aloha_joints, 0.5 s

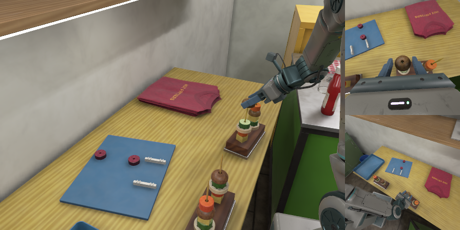R joints 64 20 -24 119 76 50 60, 250 -475 206, 66 -25 -70, -37 -93 -1, 54. Torso joints 499. Base. Camera 312 374 657, 20 -82 -53, -97 -23 0
[1.114, 0.353, -0.420, 2.079, 1.318, 0.871, 1.047, 0.49, 0.499, 0.000, 0.000, 0.000]

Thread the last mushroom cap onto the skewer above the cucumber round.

[1.149, 0.320, -0.403, 2.127, 1.462, 0.899, 0.936, 0.49, 0.499, 0.000, 0.000, 0.000]
